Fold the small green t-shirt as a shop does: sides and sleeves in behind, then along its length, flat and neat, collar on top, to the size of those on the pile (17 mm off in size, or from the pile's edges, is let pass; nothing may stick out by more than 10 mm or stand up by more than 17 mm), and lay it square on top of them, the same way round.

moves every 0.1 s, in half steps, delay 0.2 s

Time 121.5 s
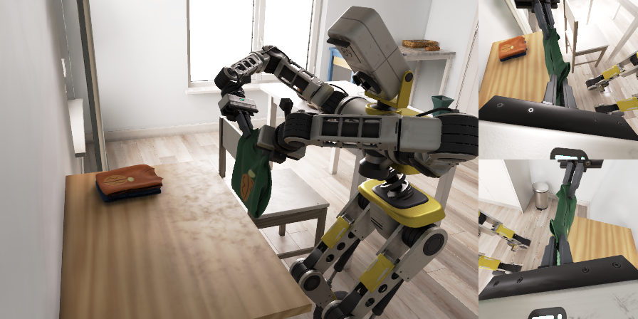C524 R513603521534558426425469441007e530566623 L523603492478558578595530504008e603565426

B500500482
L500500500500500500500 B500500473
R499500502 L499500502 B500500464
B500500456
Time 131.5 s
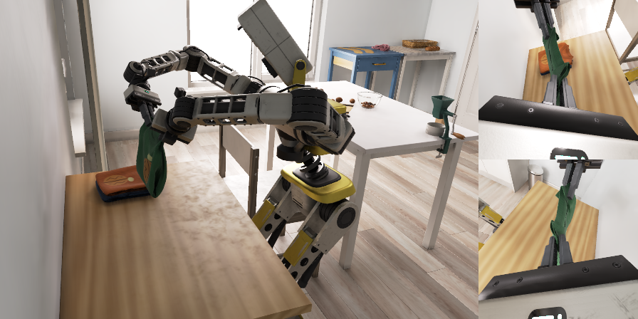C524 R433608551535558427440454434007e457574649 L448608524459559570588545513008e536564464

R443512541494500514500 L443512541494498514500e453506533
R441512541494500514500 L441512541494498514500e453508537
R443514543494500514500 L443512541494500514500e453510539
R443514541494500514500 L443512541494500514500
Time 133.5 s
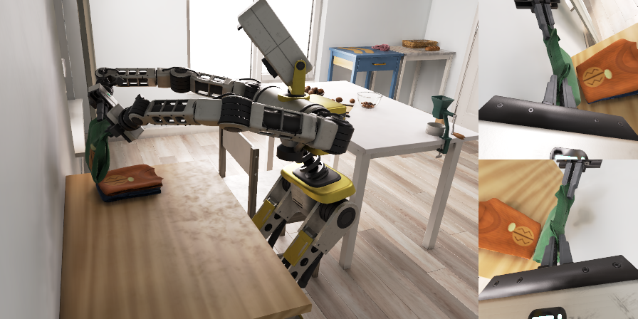C524 R384618586515552416464423447006e448591636 L398618560436551557564577503008e501582504

hold
hold
hold
hold
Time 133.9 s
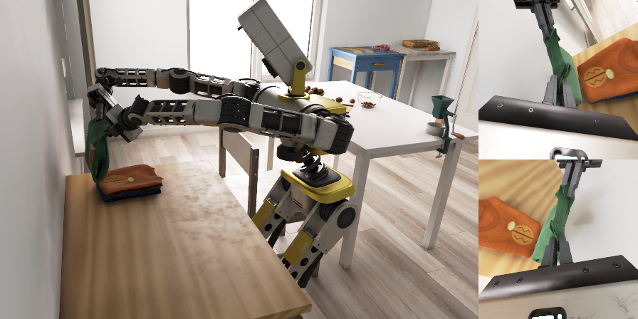C524 R383618586515552416464423447006e447592635 L398618560436551557563577502008e501582504

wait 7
R502504502 L502504500
R504506502 L504506502
R504508502 L504508502
R504510502 L504510502
R506512502 L506512502500500498500
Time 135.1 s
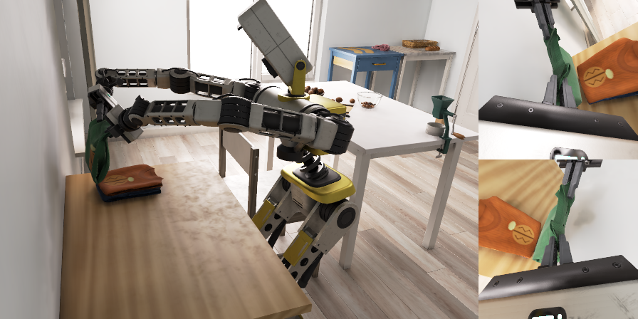C524 R384619587515552416464423447006e448592637 L399619560436551557563577502008e501582504

R506512504 L506512502
R506512504 L506512502
R508514504500500502500e506492518 L508514502500500502500
R508514504e510496520 L508516504
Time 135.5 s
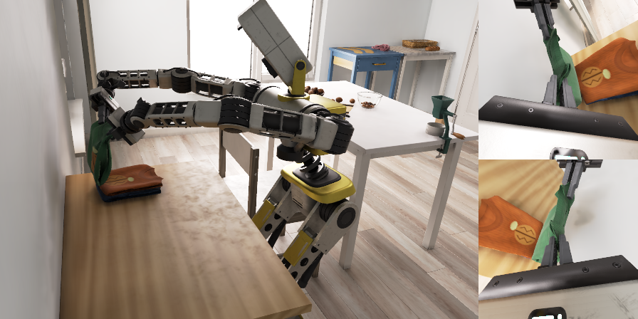C524 R385622587515552416464423447006e449592641 L400622561436552557564577502008e501582503

R510514504e508502520 L508516504498500502500
R510518504498500502500e507504522 L510518504
R510516504 L512516504498500502500
R510518506500500504500 L510516504
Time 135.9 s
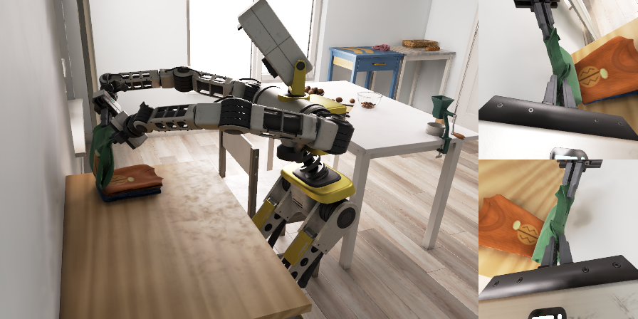C524 R387626588514552416465423447006e451592645 L402626562435552556563577502008e502582501

R512520506500500504500 L510520506498500502500
R512520506498500504500 L512522506498500504500
R512520506 L514520506498500504500
R514522508498500504500 L514520506498500504500
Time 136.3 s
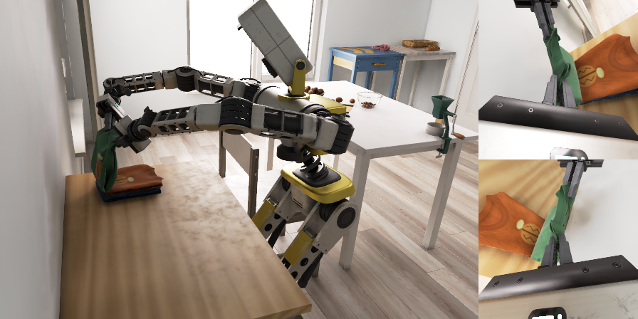C524 R389630589513551415467422448006e453593650 L404630563435551556562578501008e502582500

R514522508498500504500 L514522506498500504500
R514522508498500504500 L514522508498500504500
R514524508498500506500 L514524508496500504500
R514524510498500506500 L514524508496500504500
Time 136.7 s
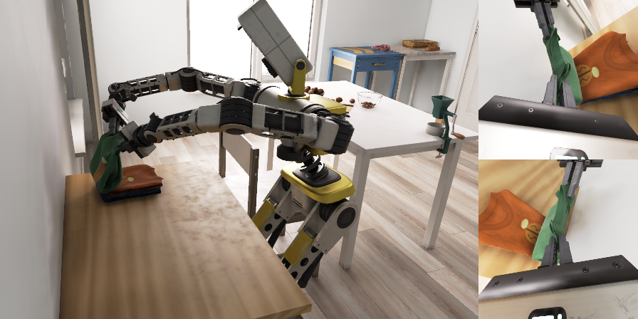C524 R392634591512550414469420449006e455595655 L407634564433550555560580500008e502581500

R516522508498500506500 L516524508496500504500
R516522508498500506500 L516524508496498506500
R516524510498500506500 L516524508496498506500
R516526510498500506500 L518524510496500506500
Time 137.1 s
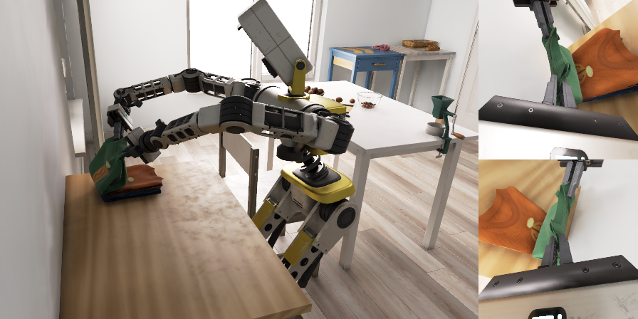C524 R396640593509549414472418450006e459597660 L411640566431550553557582497008e502580502

R518524508496500506500 L518524510498500506500
R518524508496500506500 L518524508496500506500
R518524508496500506500e519522522 L518524508496500506500e498502508
R518524510496500506500e523534525 L516524510496500506500e500504500
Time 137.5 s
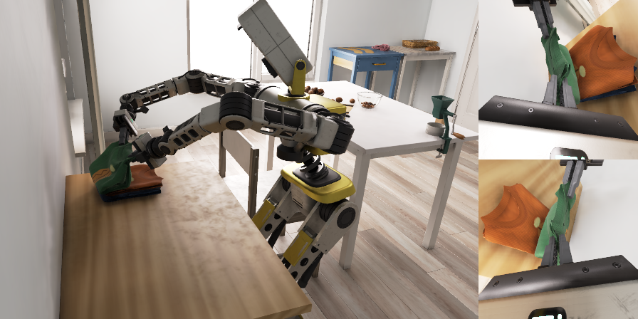C524 R399645595507548412476416452006e462599665 L414645568429548552553584496008e502579504

R518524510498500508500e525538525 L516524510496500506500e496506510
R516522510498502508500e524536521 L518522510496500506500e498506510
R514520508496500506500e522536517 L516520508496500506500e498510504
R514518508496500506500e522536515 L516520508496500506500e496514500
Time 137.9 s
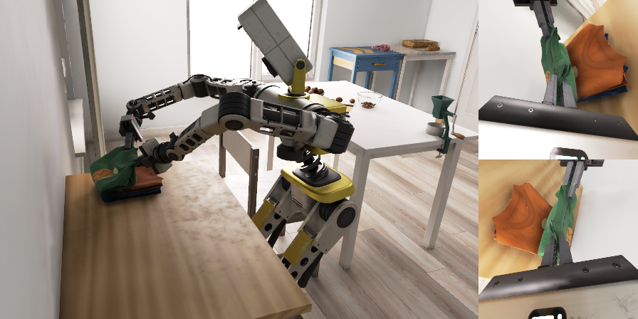C524 R403651597504546411480413454006e467607670 L418651570427546550550587493008e501581506

R514520508498500506500e524536513 L514520508498500506500e496516500
R514518508498500506500e524538513 L516518508498500506500e496514496
R516518508496500506500e526542511 L516520508496500506500e496520496
R516520508496500506500e528542509 L514520508496498506500e496522496
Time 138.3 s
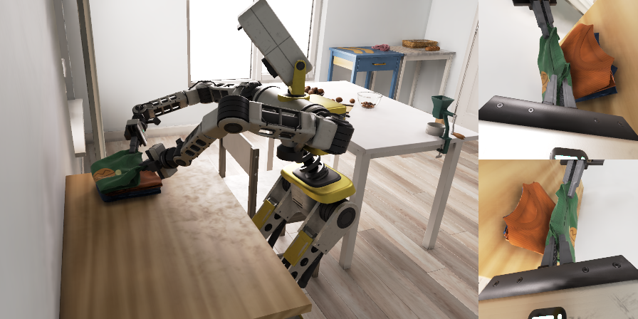C524 R407655599502544410484412456006e472615672 L421655572425544549546589491008e500584506

R514518506496500506500e526544505 L514520508496500506500e496522498
R514516508496500506500e526542503 L514518508496500506500e498518498
R514516508496500506500e526538503 L514518508498500506500e498518498
R512516508498502506500e524534501 L514516508498500506500e498518498
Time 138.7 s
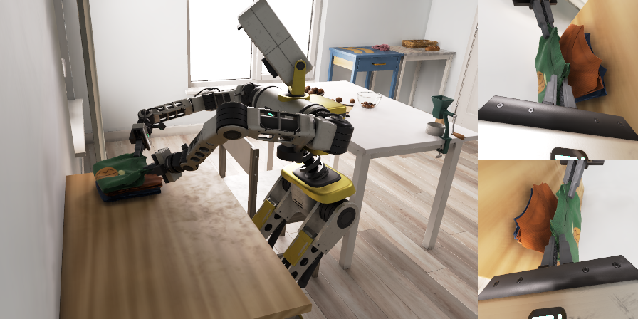C524 R410659600500542409488410458006e478624674 L425659574423542547542590488008e500588505

R510514506498500506500e522534499 L512514506498500504500e498518496
R510512506498500504500e520532496 L510512504498500504500e498518496
R508510506498500504500e518528496 L510512504498500504500e496518496
R506508504498500504500e514522496 L508508504e498514496
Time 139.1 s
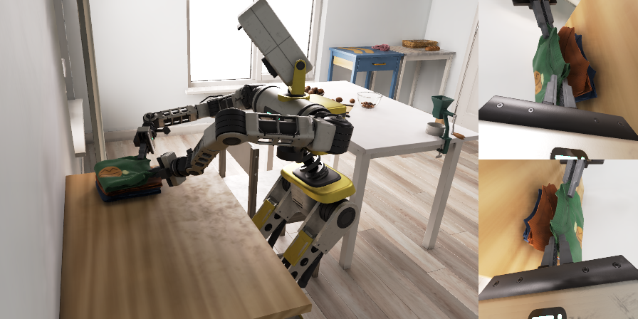C524 R413663602498540409491409460006e482631674 L427662576421540547538591487008e499592505

Le500506498
hold
R500500500
hold
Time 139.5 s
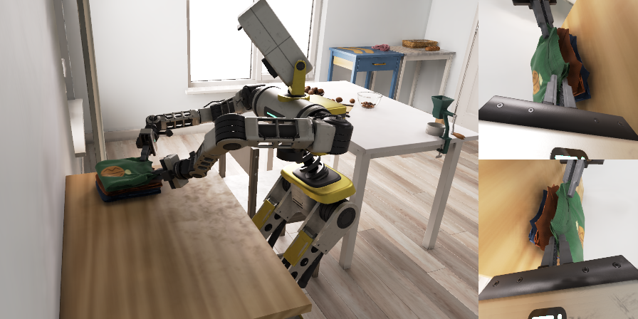C524 R414664603497539408493408461006e484634673 L429664576421539546537592486008e499594504

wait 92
R500504502 L498504502e500510496
R500508504e502512494 L498508504e500518496
R498502500 L498504502e500516494
R498496498500500500509 L498496502498500500508e502508490
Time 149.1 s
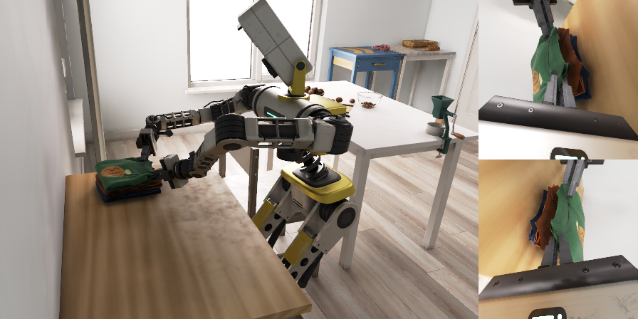C524 R414665603497539408493408461006e484635673 L428664577421539546537592486008e499596504

R498494496 L496492502
R500494498500500500511 L498494502500500500509
R500496498 L498496502
R500500500
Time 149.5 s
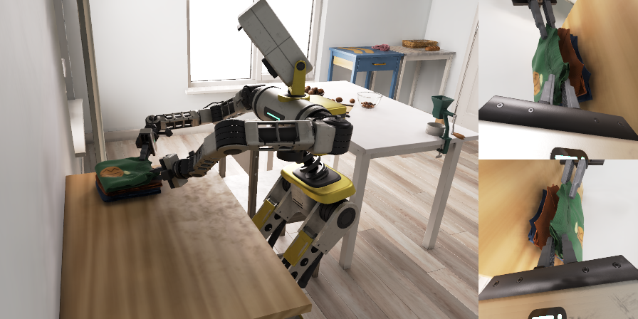C524 R413663603497539408493408461022e484635672 L428663577420539546537592485022e499597503

R500500504 L502498498
R500500510500502498500 L508498494502498500503e502506488
R500498516 L514498490
R499498522500502496503 L520500484504498498500
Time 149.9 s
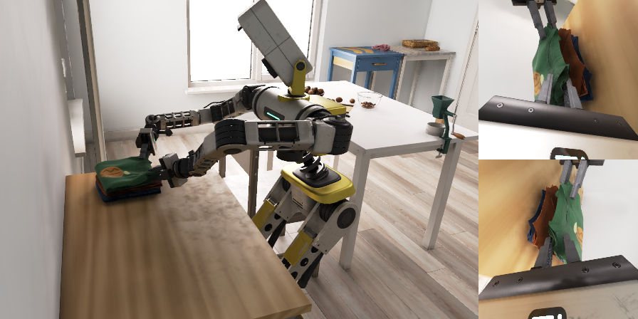C524 R413663603497539408493408461022e484635673 L428663577420539546537592486025e500597501

R497498528498504494500 L522498481504496498500
R495498530498504494500 L525498479506496498500
R493498530498504496500 L523498479506496498500
R493496528498504496500 L521496476506496498500
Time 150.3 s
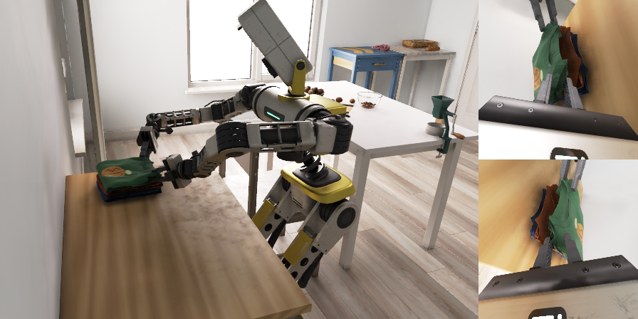C524 R413663608496539408488408462025e485633674 L433663573420539545538592489025e501597496

R491496528498504494500 L519496476504496498500
R491496524500504494500 L517498478504496498500
R490498520500504496500 L512498480504496498500
R490498516498504496500 L508498482504496498500
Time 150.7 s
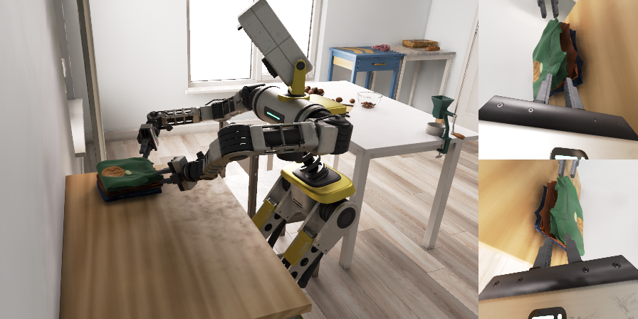C524 R411662615495538408484408464025e485632675 L437662568419538544540592494025e503597490

R492498512 L504498486
R496500508500500498500 L502500492502500500500
L502500496
hold
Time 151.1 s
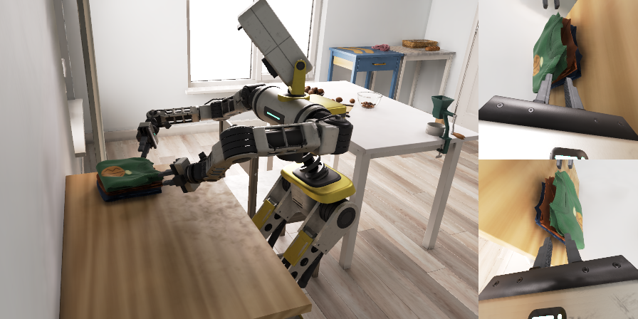C524 R409662618494537407481409465025e484632674 L439662565418538543541591497025e505597487

hold
hold
R500498492500500500503 L492498506500500500503
R502498486500500502500 L486498510498500502504
